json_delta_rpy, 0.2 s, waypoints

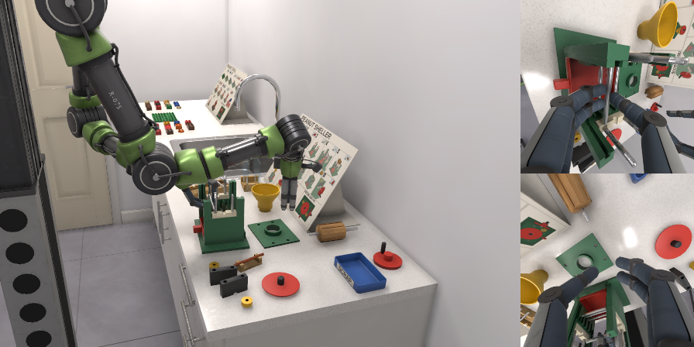R 578 -169 151, 0 0 -100, -41 -91 0, 24, tips 0 -21 145, 12 20 147, -12 20 147. L 382 -46 120, 58 0 -82, 81 -9 58, 4, tips 0 11 145, 12 -10 147, -12 -10 147. Base. Camera 124 -1182 709, 31 86 -39, 94 -33 3

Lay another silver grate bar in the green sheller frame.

{"right": {"rotation": {"roll": 0.0, "pitch": 0.0, "yaw": 0.5}, "thumb": {"thumb_x": 0.0, "thumb_y": 0.6, "thumb_z": -0.1}, "index": {"index_x": 0.0, "index_y": -0.8, "index_z": -0.1}, "middle": {"middle_x": 0.0, "middle_y": -1.5, "middle_z": -0.1}}, "left": {"position": {"x": -0.9, "y": 0.1, "z": -10.5}, "rotation": {"roll": 1.1, "pitch": -0.1, "yaw": 0.3}, "grip": 0.00, "thumb": {"thumb_x": 0.0, "thumb_y": -5.2, "thumb_z": -2.4}, "index": {"index_x": 0.0, "index_y": 5.2, "index_z": -1.9}, "middle": {"middle_x": 0.0, "middle_y": 5.1, "middle_z": -1.9}}, "base": {"forward": -0.3, "left": -0.1, "turn_left": 0.0}}
